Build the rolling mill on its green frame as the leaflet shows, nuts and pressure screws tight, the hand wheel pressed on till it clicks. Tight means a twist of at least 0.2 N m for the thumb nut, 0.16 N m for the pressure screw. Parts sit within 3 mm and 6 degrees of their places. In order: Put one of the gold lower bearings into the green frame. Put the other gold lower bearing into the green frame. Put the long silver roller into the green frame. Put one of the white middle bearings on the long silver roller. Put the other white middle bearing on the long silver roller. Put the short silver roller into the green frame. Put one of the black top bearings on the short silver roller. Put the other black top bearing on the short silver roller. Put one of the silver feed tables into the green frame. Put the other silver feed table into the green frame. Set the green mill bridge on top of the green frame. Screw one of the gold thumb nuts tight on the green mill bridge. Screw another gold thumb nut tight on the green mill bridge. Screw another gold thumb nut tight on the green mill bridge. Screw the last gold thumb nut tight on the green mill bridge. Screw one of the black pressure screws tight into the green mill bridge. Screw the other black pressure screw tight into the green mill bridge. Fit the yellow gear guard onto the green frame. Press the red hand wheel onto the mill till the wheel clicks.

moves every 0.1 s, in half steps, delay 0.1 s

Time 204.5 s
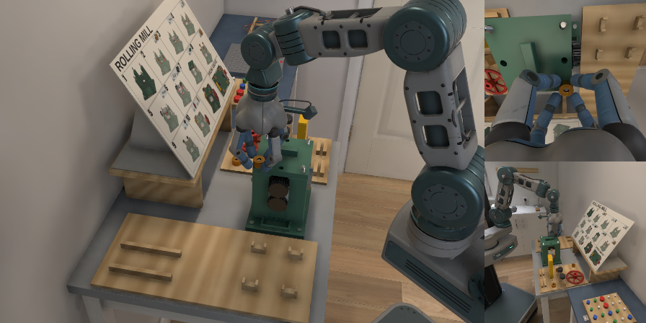C539 R510669460498600499421497439029t500476657i525500658m500525658r475500658e567579422

R500500496500378500500
R501500498500378500500
R502500501500378500500
R501500498500378500500t500505500i495500500m500494500r505500500e496504498
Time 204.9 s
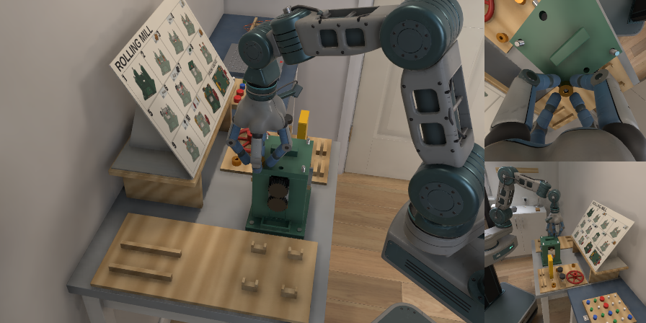C539 R510669459500600497499497400030t500475657i525500658m500525658r476500658e566579423

R501500498500378500500
R501500498500404500500t500505500i495500500m500494500r505500500
R500500500500452500500t500499500i499500500m500494500r505500500
Rt500503499i496500498m500495498r504500498
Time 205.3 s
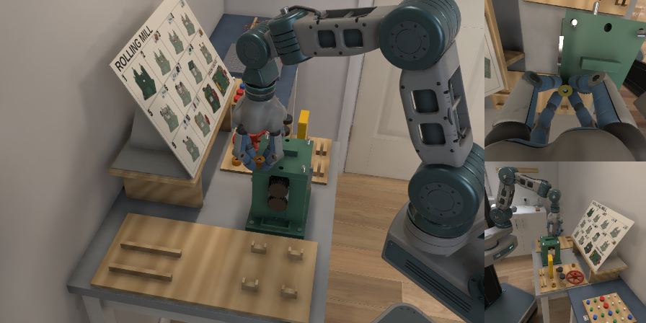C539 R510669459502600498567497426022t500479658i521500658m500520659r479500658e566579423

Rt500506497i491500496m500491495r508500496
Rt500505498i493500497m500494496r505500497
hold
hold
R500500500500548500500
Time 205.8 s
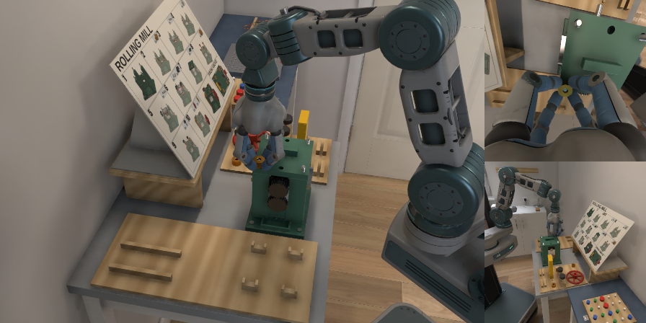C539 R510669459502600498568497427021t500479657i521500658m500519658r480500657e566579423

R499500502500598500500
R499500502500622500500i493500497m500493497r506500497
R499500502500624500500t500505498m500492496
R499500502500622500500i492500496m500491496r507500497
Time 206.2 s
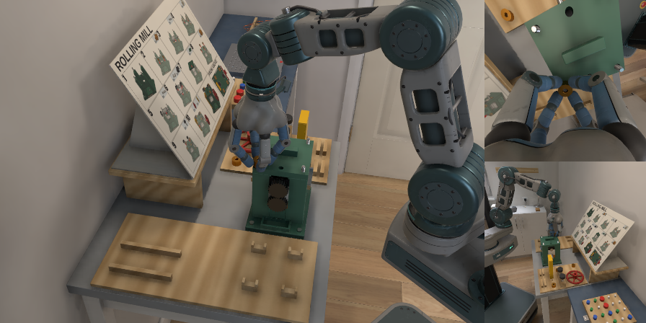C539 R510669459500600498507498400021t500479657i521500658m500520658r480500657e566579423

R499500502500622500500e503506493
R499500502500622500500
R501500503500622500500
R501500503500624500500
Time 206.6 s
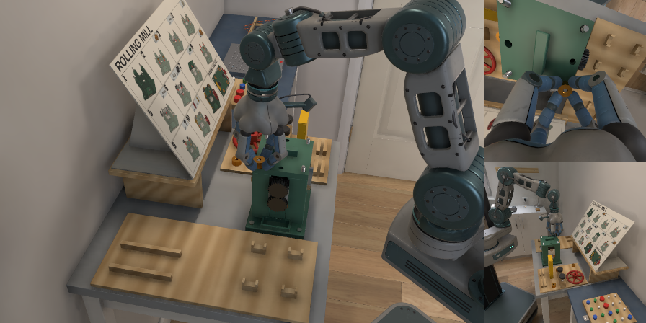C539 R510669459498600499427498432021t500480657i521500657m500519658r481500657e567579422

R501500503500624500500
R501500503499622502500
R501500503499622502500
R501500503500622500500e498506495
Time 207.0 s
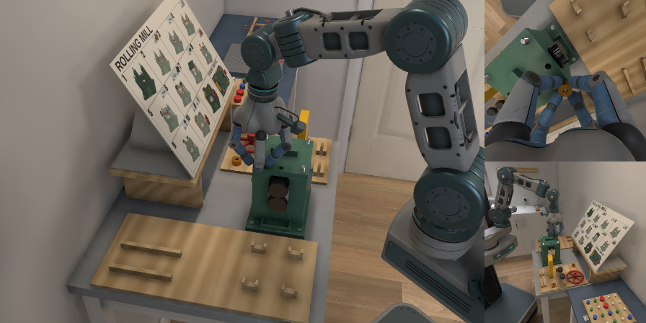C539 R510669460498600501401498515021t500480657i521500657m500519658r481500657e567579421

R501500503500624500500
R501500503500624500500
R501500503499622502500
R502500501499622502500
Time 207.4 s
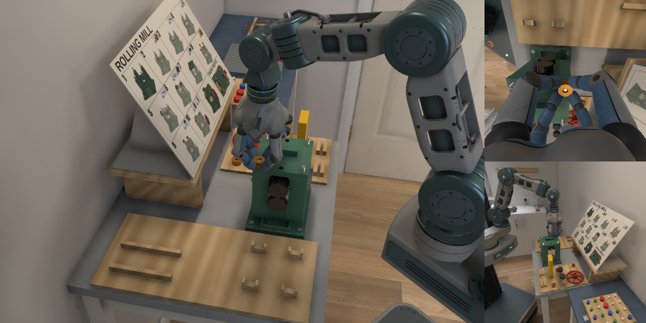C539 R510669460500600502450498587021t500480657i521500657m500519658r481500657e567580421

R502500501502624501500
R500500500500622500500e495512498
R500500500500622500500
R500500500500622500500
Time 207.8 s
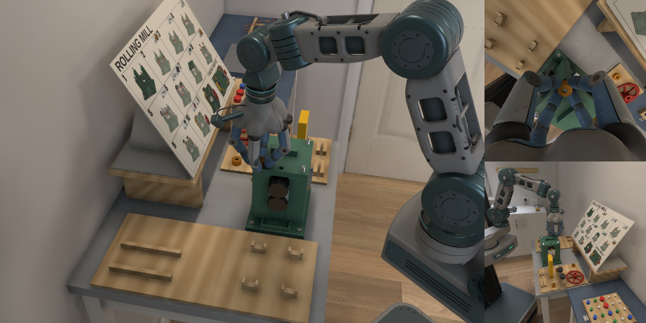C539 R510669459501600502536498593021t500479657i521500657m500519658r481500657e566581420

R500500500500622500500
R500500500502622501500
R500500500502622501500t500504499i494500498m501494498r505500498
R500502500500622500500t500501499i498500499m500498499r502500499
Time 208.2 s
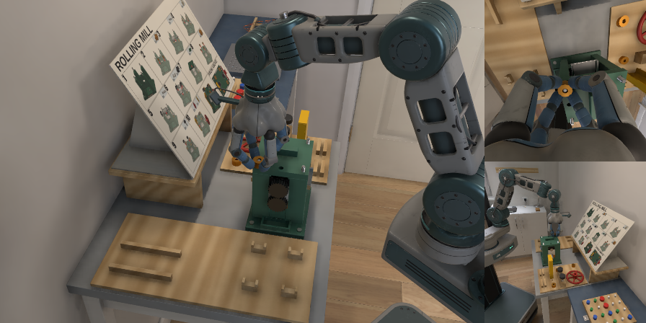C539 R510669459502600501595498530021t500479657i521500657m500519658r481500657e566582421

R500502500500608500500t500499500i501500500m500501500r499500500
R500502500500526500500t500497500i503500500m500503500r497500500e501506498
R500502500500436500500t500497500i504500500m500503500r497500500
R500502500500388500500
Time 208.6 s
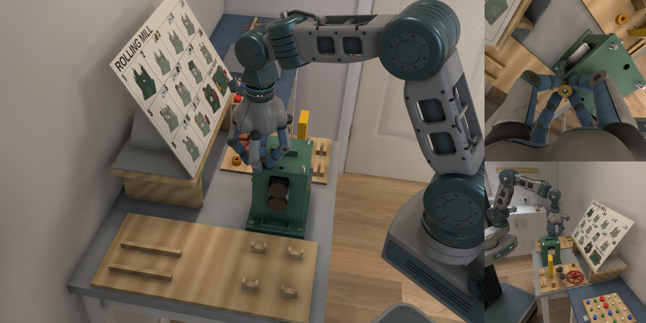C539 R510669459502600500599498487025t500477658i522500657m500521658r478500658e565582421

R502502501500380500500m500502500
R502500501500380500500m500502500
R500500500500380500500
R499500502498380499500m500503500e503500499
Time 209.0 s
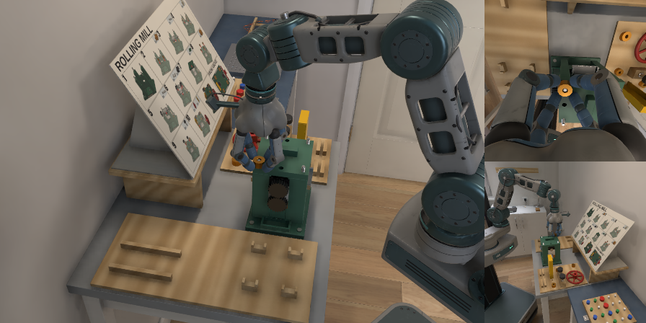C539 R510669459502600502574498568029t500475658i524500657m500523657r475500658e566581420

R501500507500382500500i499500500m500502500
R504502520500382500500r504500498
R504502530500382500500m500491498r504500497
R501504531498380499500m500487497r502500498
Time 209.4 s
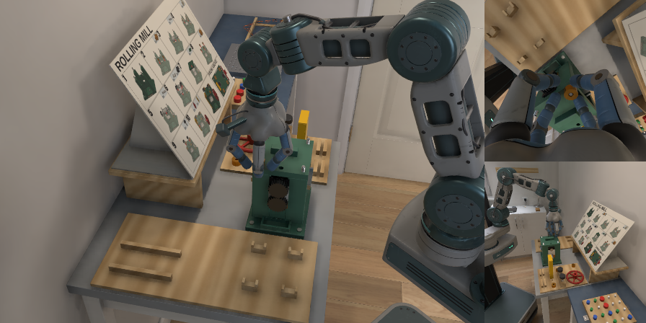C539 R510669458500600503497497600037t500475658i524500657m500531659r476500658e567580419

R499502502500378500500i501500500m500495499r499500500e501502503
R500500496500378500500m500499500
R499500497500378500500t500502499
R499500506500380500500t500504499
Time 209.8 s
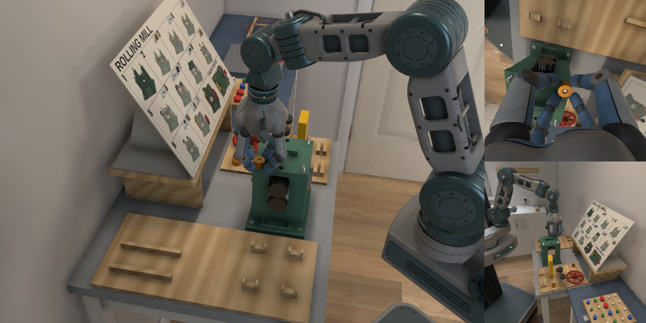C539 R510670459498600501421498561033t500472659i525500657m500524657r476500657e567580421

R502502514502382501500t500505498m500501500
R503504528502380501500t500505498i499500500m500499500r504500499
R501504538502378501500t500506497i495500498m500495498r515500496e493506515
R499502506499376497500t500499500i500500501m500501500r505500499
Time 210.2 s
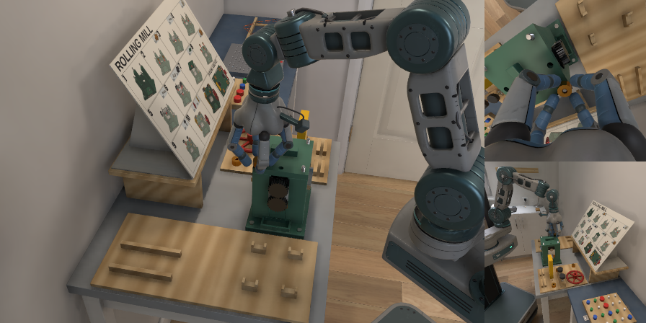C539 R510669460497600500402497480027t500477657i525500657m500524657r473500657e568579421

R499500493500378500500i498500500m500502501r502500501
R499500497500380500500i499500500
R500500500500380500500t500502501m500496501r504500501
R503502508502380501500t500499501m500495500r505500500
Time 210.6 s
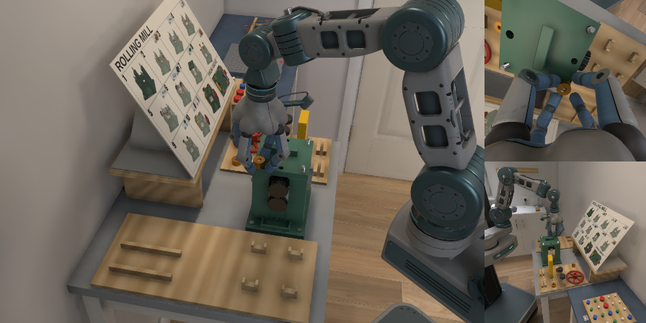C539 R509669458499600498453497412032t500473658i530500659m500524658r476500658e567579423

R505504518500388500500t500503499m500494500r506500500e494506504
R499504506498426499500i498500499m500494500r506500500e496506500
Rt500502500i497500499m500495498r503500499
R500502500500494500500t500506498i493500497m500492495r506500496
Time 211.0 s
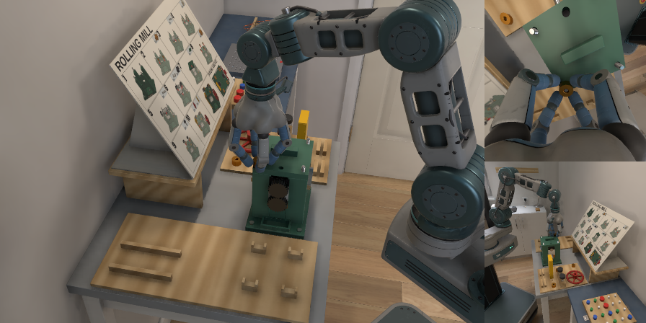C539 R510669459500600498515498401027t500475657i524500657m500521659r481500658e566580423

R502502501t500506498i492500497m500491495r507500496
hold
R502500501500502500500
R502500501500532500500t500507497i487500494m500484492r514500493
